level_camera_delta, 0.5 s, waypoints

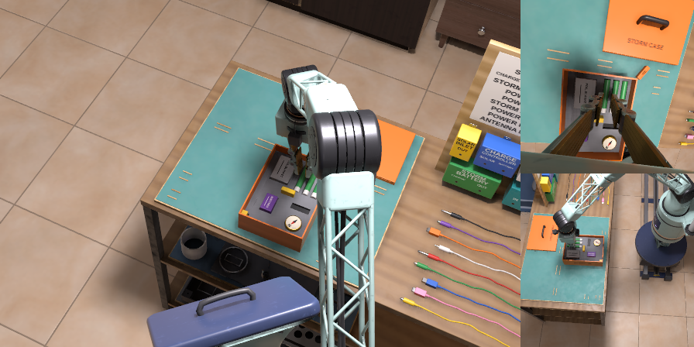R 184 1687 1118, 11 99 -5, 91 -12 -40, 20. Base. Camera 2612, 3 84 54, 100 -4 0

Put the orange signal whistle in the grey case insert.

R578477513505530504514 B500500500
